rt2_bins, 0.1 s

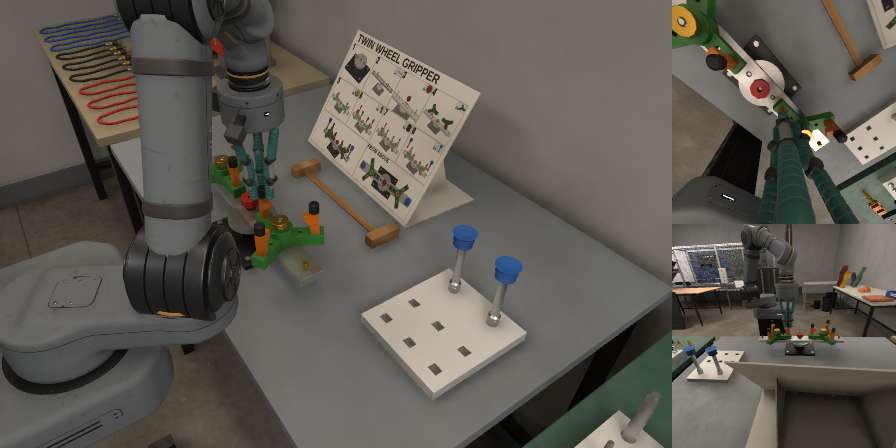R 412 174 1004, 0 1 -100, 100 0 0, 16. Base. Camera 108 -519 1523, 43 65 -63, 83 -56 0

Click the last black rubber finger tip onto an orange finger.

0 128 128 128 128 128 128 240 128 128 128
